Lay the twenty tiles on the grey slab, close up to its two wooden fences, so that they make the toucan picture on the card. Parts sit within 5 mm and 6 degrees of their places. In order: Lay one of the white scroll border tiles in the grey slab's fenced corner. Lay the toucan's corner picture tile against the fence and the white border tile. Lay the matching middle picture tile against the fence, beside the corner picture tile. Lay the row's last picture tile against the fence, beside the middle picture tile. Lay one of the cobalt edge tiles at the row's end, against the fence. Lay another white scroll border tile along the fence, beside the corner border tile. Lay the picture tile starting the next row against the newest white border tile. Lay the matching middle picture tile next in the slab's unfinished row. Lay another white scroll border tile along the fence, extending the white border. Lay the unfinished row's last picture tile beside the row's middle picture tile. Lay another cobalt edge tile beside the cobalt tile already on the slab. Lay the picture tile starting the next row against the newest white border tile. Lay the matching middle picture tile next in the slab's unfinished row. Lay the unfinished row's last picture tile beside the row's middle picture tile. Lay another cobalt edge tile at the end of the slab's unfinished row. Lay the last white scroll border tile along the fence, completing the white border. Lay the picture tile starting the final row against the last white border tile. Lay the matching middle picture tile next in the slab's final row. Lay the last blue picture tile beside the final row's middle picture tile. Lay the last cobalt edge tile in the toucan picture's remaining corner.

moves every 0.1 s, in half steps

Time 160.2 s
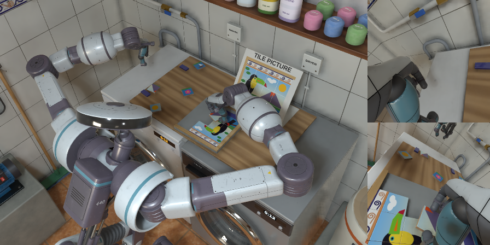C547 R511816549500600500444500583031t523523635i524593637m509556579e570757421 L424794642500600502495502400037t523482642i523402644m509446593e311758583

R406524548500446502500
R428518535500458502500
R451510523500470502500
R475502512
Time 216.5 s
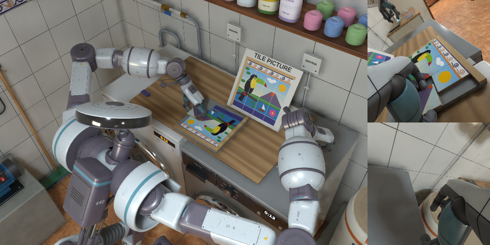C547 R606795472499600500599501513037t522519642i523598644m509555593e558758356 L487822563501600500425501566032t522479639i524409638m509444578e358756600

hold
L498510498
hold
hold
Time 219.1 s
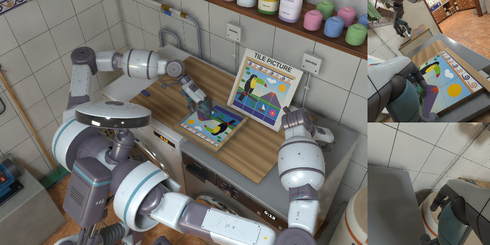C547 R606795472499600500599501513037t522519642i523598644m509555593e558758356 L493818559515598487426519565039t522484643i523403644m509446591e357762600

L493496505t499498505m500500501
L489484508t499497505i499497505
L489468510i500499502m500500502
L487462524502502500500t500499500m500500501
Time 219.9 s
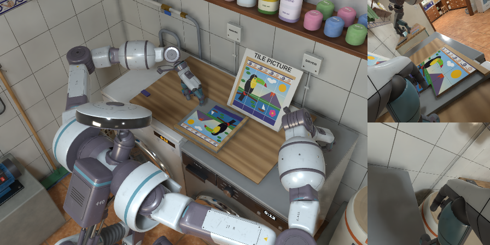C547 R606795472499600500599501513037t522519642i523598644m509555593e558758356 L486810577510599491431514572042t522485649i522399650m509446593e353760599

L464498629512542510500t500501500
L465510620514552510500e556502508
L469518610513556508500e562500507
L476520586511550508500e559498506
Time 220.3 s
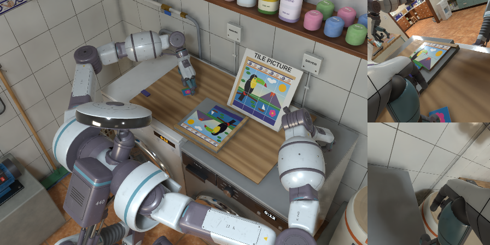C547 R606796472499600500599501513037t522519642i523598644m509555593e558758356 L480811598505600496456506589043t522485649i522399650m509446593e362761601

L482520559509538507500e551502505
L491514534507524505500e531502502
Le520496501
L498504502
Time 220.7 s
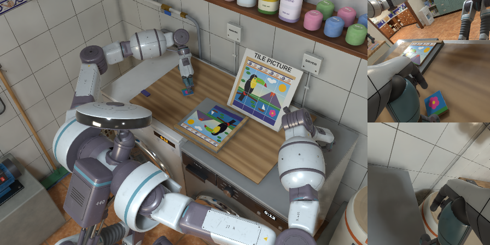C547 R606796472499600500599501513037t522519642i523598644m509555593e558758356 L478814607502600499473501596043t522485649i522399650m509446593e369761601

hold
hold
hold
hold
L502516502
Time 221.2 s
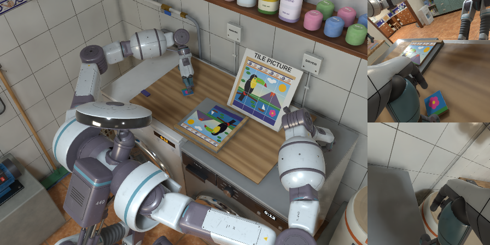C547 R606796472498600500599501513037t522519642i523598644m509555593e558758356 L478814607501600500473501596043t522485649i522399650m509446593e369761601

L504532501498500502500
L502540502
L502534502
L500526500
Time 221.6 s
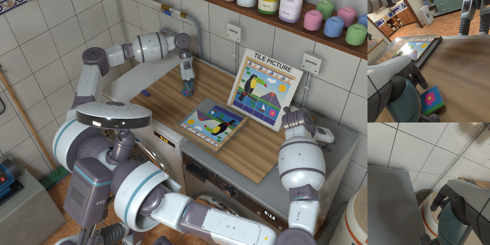C547 R606796472498600500599501513037t522519642i523598644m509555593e558758356 L478822607500600499473501596043t522485649i522399650m509446593e370764601

L500520498
L498512500t499500500
L500512500
hold
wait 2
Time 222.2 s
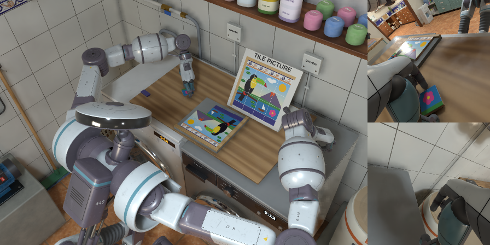C547 R606795472499600500599501513037t522519642i523598644m509555593e558758356 L478822607500600500473500596043t521485648i522399650m509446593e370765601

L500522500t502496494i501504494e500502500
L500532500t502495491i501505492
L500540500t502494491i501504492
L499542496t503493492i500498502
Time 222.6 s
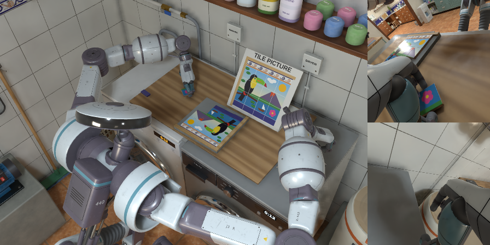C547 R606795472499600500599501513037t522519642i523598644m509555593e558758356 L478824608501600500473500596036t522481640i523403641m509446593e370765602

L500540498t502494493
L498542500t501497498i499498505
L497544505t500495502i501505498m500500498
Lt500497503i501503498m500500496
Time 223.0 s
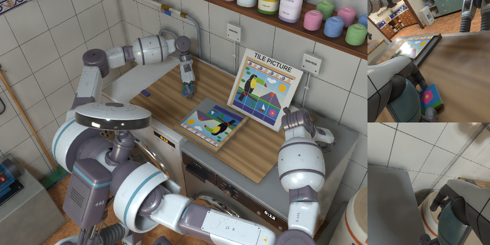C547 R606795471499600500599501513037t522519642i523598644m509555593e558758356 L479825607502600497473504596031t524477636i524407640m509446592e371767602

Lt499498502i500502499
Li500504501m500500497
Lt500496500i501506499
L496540503t500495499m500500498
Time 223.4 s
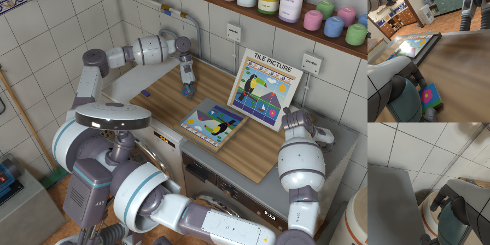C547 R606795472499600500599501513037t522519642i523598644m509555593e558758356 L479826607501600498472502596031t524477636i524406638m509446588e370766602

L496542503t500494499i501507498
L496542503t500493499i501508499m500500498
Lt500493499i501509499
L495540505t501492499i502510499
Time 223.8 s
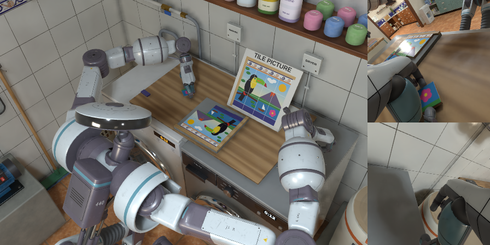C547 R606795472499600500599501513037t522519642i523598644m509555593e558758356 L479826607501600499472502596030t524476634i524405635m509445586e370767602

hold
L495538505t501491499i502511499m500500499
L495534505
L495514505t501490498i502512498m500500497
L495492505i502513498m500500497e494490499
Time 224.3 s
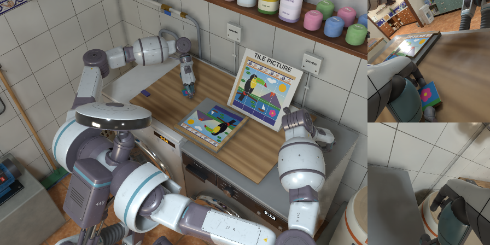C547 R606795472499600500599501513037t522519642i523598644m509555593e558758356 L479827607501600498472502596029t524475633i524406634m509445584e371767602

L497478505m500500497e496482499
L498464500i501511498m500499497e496480499
L500456498t500493498i501509498m500499497e498482498
L501458496502498500500e496482499
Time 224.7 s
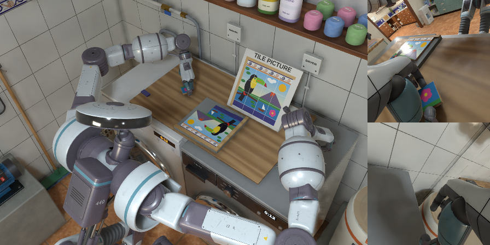C547 R606795472499600500599501513037t522519642i523598644m509555593e558758356 L478821607500600499473501596030t524475633i524406635m509445580e370764601

L509468493500482500500e486482498
L516480484500466500500
L521486475500448500500
L525484466500436500500
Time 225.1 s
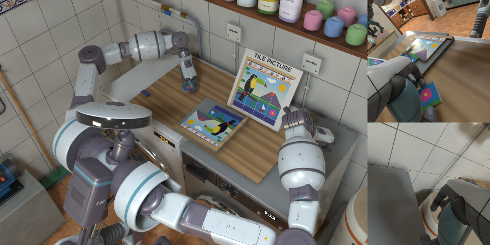C547 R606796472498600500599502513037t522519642i523598644m509555593e558758356 L481816604500600500454500589030t524475633i524406635m509444579e365761601

L527486462500430498500e447484494
L529488461499428496500e448474491
L529492461499428496500
L529492463499430496500
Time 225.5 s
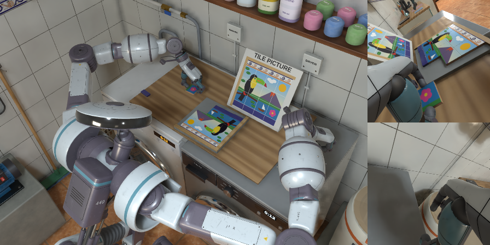C547 R606795472499600500599501513037t522519642i523598644m509555593e558758356 L486814597500600500418500557030t524475633i524406635m509444579e356756600

Re500502500 L529498463500430498500e473468492
L529498463500432498500e482456490
Re500500502 L529498463499436496500
L527500466499440496500
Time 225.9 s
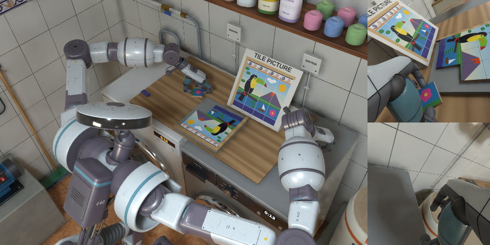C547 R606796472498600500599501513037t522519642i523598644m509555593e558759356 L491814591500600499402500519030t524475633i524406635m509444579e353749598

L525498466502440498500e516472498
L523506466502440500500e523512507
L527506466502438500500e536526511
L530508467500434500500e556516510
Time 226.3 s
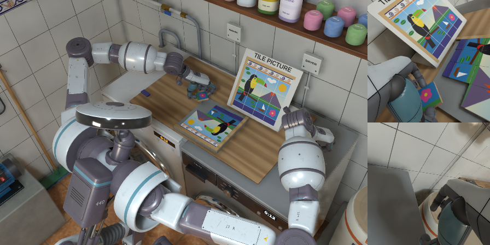C547 R606795472499600500599501513037t522519642i523598644m509555593e558758356 L497814583500600499404500472030t524475633i524406635m509444579e358748599

L531510465502432500500e574492505
L529508465502436500500
L526510468502444500500
L519504477502458500500
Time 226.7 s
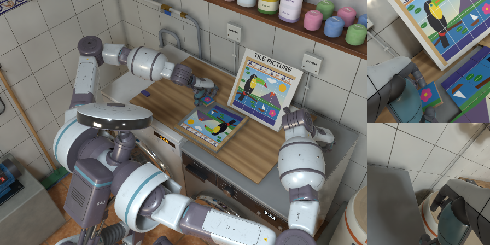C547 R606796472499600500599501513037t522519642i523598644m509555593e558759356 L502816577501600499424500435030t524475633i524406635m509444579e372747599

L512502486502472502500
L505500493502486502500
hold
hold
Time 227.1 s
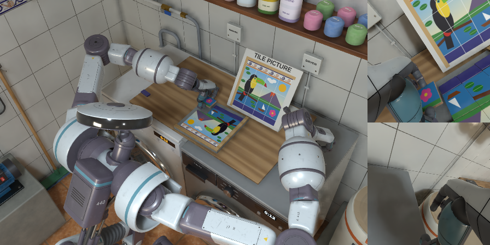C547 R606796472499600500599501513037t522519642i523598644m509555593e558759356 L504816575501600500434501425030t524475633i524406635m509444579e378746599

hold
L497514505500498500500
L493526507
L495530505500498500500
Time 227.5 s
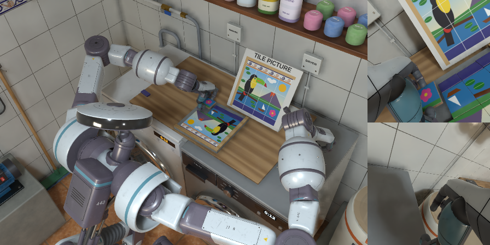C547 R606796472498600500599501513037t522519642i523598644m509555593e558759356 L503820576501600500434501425030t524475633i524406635m509444579e378747599

L498524500
L505516495
L507512493
L507508493
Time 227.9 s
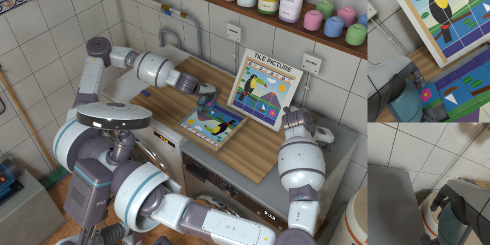C547 R606796472499600500599501513037t522519642i523598644m509555593e558759356 L504822575501600500434501425030t524475633i524406635m509444579e379749600

L505508495
hold
hold
L502508498
hold
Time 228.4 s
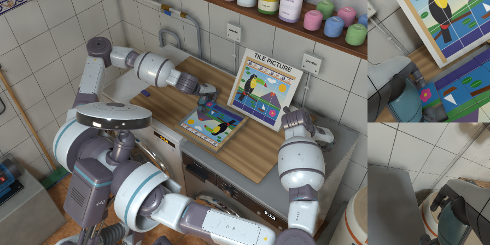C547 R606795472499600500599501513037t522519642i523598644m509555593e558759356 L504823575500600500435500424030t523475633i524406635m509444579e380749600

hold
L502506498t501497499i501505499
L502504498t500501500i500501500
L502498498i500500501e504490497
L502492498t500501500i500500502
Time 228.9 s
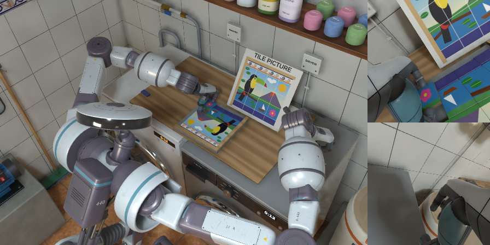C547 R606796472499600500599501513037t522519642i523598644m509555593e558759356 L504822575500600500434500424031t523476633i524404636m509444579e380749600

L500488498t500501501i500500503
L496488503500500500500t499501501i499499503
L493488509491500507500t498505508i498498506m500500501
L494490511482500515500t498504507i499498505m500501506
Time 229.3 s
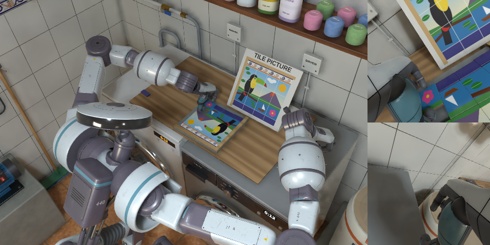C547 R606796472499600500599501513037t522519642i523598644m509555593e558759356 L503820575499600498434498425034t522478636i523403641m509444579e379747599

L492490503478500517500t499502505m500500507
L491490491482500517500t500500501i500500501m500500507
L485492480489500510500t501500501m500500507
L482496472t502501501m500501506e496494499
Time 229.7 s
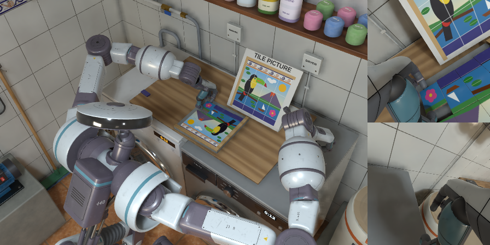C547 R606796472499600500599501513037t522519642i523598644m509555593e558759356 L501818574489599487435483426037t521480641i523402644m509445587e380746599

L482502472t501501501e494494499
L487500478m500500502e498494498
L492500485e500494498
L493502491e498496498
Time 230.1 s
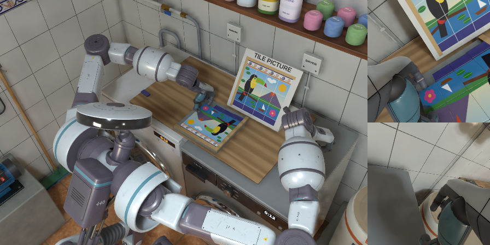C547 R606796472498600500599501513037t522519642i523598644m509555593e558759356 L498818569489598486436482426038t522481642i522401644m509446593e379745599

L497500494i500501500e498500500
L497500496
Li500503500
hold
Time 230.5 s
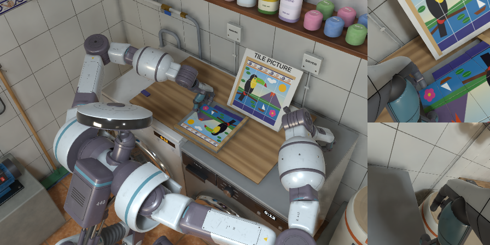C547 R606795472499600500599501513037t522519642i523598644m509555593e558759356 L498818569489598486436482426038t522481642i522400644m509446593e379745599

Li500504500
L502500502t499504506i500504505
L507496507t499502505i500504506
L510484511i499501506
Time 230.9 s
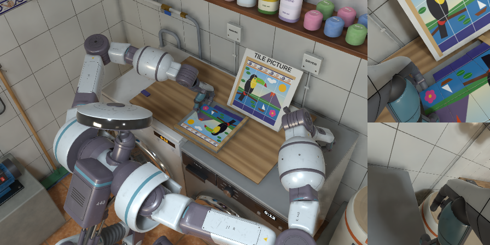C547 R606796472499600500599501513037t522519642i523598644m509555593e558759356 L498817569489598486435482426040t522484647i522402649m509446593e379745599

L510466511i500499504
L492460515500510500500i500497501
L461470524502526498500i500498499e433498500
L425482537501544496500t500502501i500499498e385514499
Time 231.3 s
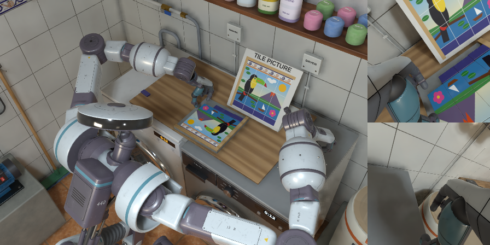C547 R606796472498600500599502513037t522519642i523598644m509555593e558759356 L497812572488598488430483431040t522483647i522400651m509446593e374744599

L398480547503560493500e347528492
L387478555503568492500i500499499e334544484
L385480555501570492500e336546473
L389488555499568492500
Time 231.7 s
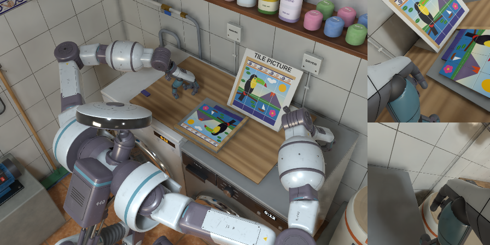C547 R606795472499600500599501513037t522519642i523598644m509555593e558758356 L473807584489599496405488473043t522485649i522399650m509446593e343750596

L390496552499566492500
L393496554499566492500
L392504552497566494500e410536463
L393508554497566494500e424528465
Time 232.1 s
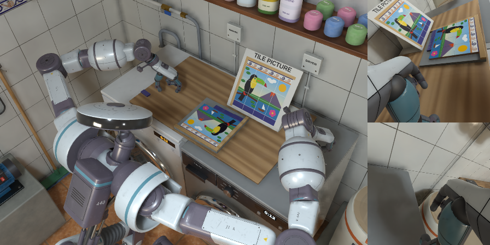C547 R606796472498600500599502513037t522519642i523598644m509555593e558759356 L455807593493600500401493512043t522485649i522399650m509446593e320760589

L389514555495568495500
L387520557495568495500
L393524554495566495500
L404526548493560497500
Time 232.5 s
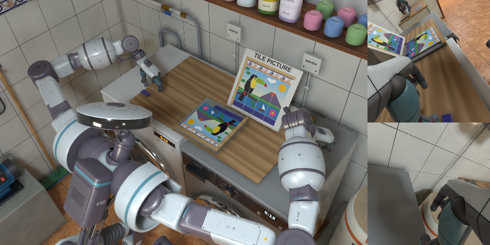C547 R606796472498600500599501513037t522519642i523598644m509555593e558759356 L431811605500600500420500559043t522485649i522399650m509446593e310765583

L427524537494546499500
L451522525496530501500
L475514512498516502500
hold
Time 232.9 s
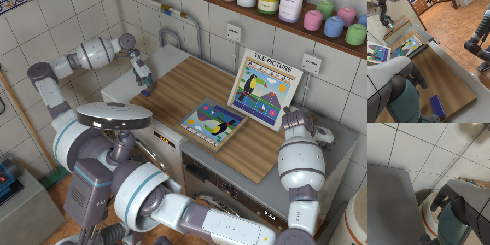C547 R606796472499600500599501513037t522519642i523598644m509555593e558759356 L422814609501600498432502574043t522485649i522399650m509446593e308767582

hold
hold
L498514500502504502500
L498528500502510502500e507498505
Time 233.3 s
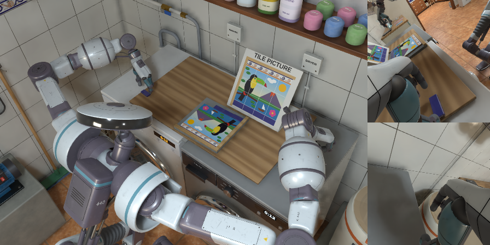C547 R606796472499600500599501513037t522519642i523598644m509555593e558759356 L422816609500600499434501575043t522485649i522399650m509446593e309767583

L498534500502508502500e505498503
L502530500
L505520493
L510512486
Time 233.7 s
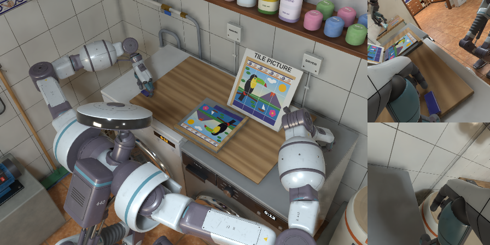C547 R606796472498600500599501513037t522519642i523598644m509555593e558759356 L422821609499600499436500576043t522485649i522399650m509446593e310767583

L512504484
L510502488
L504500497t499500500
L497502505
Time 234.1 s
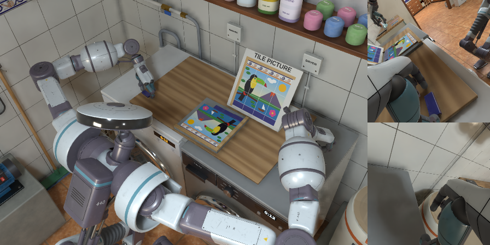C547 R606796472498600500599501513037t522519642i523598644m509555593e558759356 L424821607499600500436500576043t521485649i522399650m509446593e310767583

L493506507t499500500
L493512507t501500500
Lt501500500
hold
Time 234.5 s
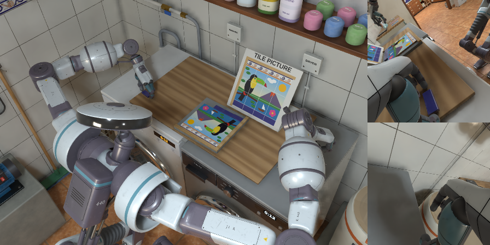C547 R606796472499600500599501513037t522519642i523598644m509555593e558759356 L423823608500600499436500576043t522485649i522398649m509446593e310768583

hold
L500520502t501497494i501504494
L500534502t501495491i501506492
L498542502t501496494i502507492
L500544500t499499502i502509492
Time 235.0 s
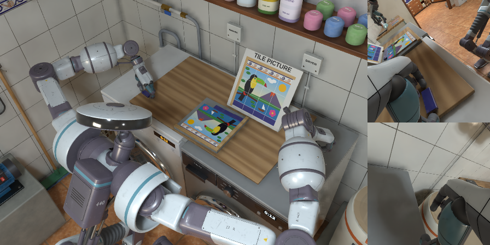C547 R606795472499600500599501513037t522519642i523598644m509555593e558759356 L423825609500600499435501576042t523485642i522399641m509446593e310768583

L500546498i502510494
L501548496i501507497
Li501505499
Li501504500
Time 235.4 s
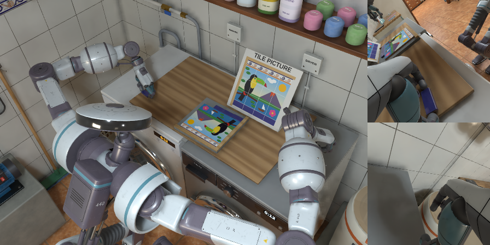C547 R606795471499600500599501513037t522519642i523598644m509555593e558759356 L423825608497600504435495576037t522485643i525410635m509446593e310768583

Li501505500
Li500505500
Lt500493501i500502499
L498534500t501485496i501506497m500500497
